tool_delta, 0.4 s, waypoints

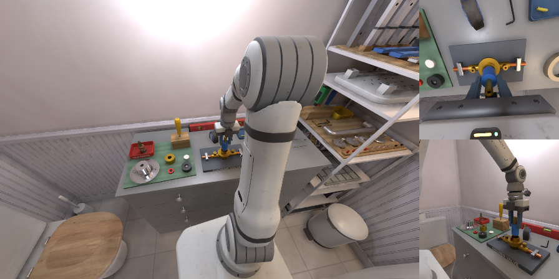R 81 530 513, 0 100 0, 99 0 16, 34. Base. Camera 664, 0 70 71, 100 0 0

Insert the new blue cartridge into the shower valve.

R498499509500500500466 B500500500
